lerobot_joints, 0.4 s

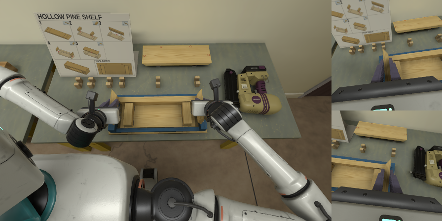R joints 81 106 -82 140 -112 57 42, 399 -389 159, 60 1 -80, -1 -100 -2, 18. L joints 104 3 -103 127 -124 97 126, 399 -20 160, 71 -2 -70, -1 -100 2, 18. Torso joints 339. Base. Camera 99 -227 738, 41 -2 -91, -3 -100 1
{"right_j1.pos": 80.7, "right_j2.pos": 106.3, "right_j3.pos": -81.6, "right_j4.pos": 140.3, "right_j5.pos": -111.6, "right_j6.pos": 57.3, "right_j7.pos": 42.3, "right_grip.pos": 14, "left_j1.pos": 104.2, "left_j2.pos": 2.7, "left_j3.pos": -103.2, "left_j4.pos": 127.4, "left_j5.pos": -123.8, "left_j6.pos": 97.2, "left_j7.pos": 126.3, "left_grip.pos": 14, "t1.pos": 339.0, "forward.pos": 0.0, "left.pos": 0.0, "turn_left.pos": 0.0}

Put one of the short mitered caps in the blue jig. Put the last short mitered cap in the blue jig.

{"right_j1.pos": 76.9, "right_j2.pos": 104.9, "right_j3.pos": -87.7, "right_j4.pos": 139.8, "right_j5.pos": -121.8, "right_j6.pos": 51.7, "right_j7.pos": 47.2, "right_grip.pos": 6, "left_j1.pos": 100.7, "left_j2.pos": 1.3, "left_j3.pos": -109.3, "left_j4.pos": 126.7, "left_j5.pos": -129.8, "left_j6.pos": 95.4, "left_j7.pos": 129.9, "left_grip.pos": 6, "t1.pos": 342.8, "forward.pos": -0.1, "left.pos": 0.0, "turn_left.pos": 0.0}
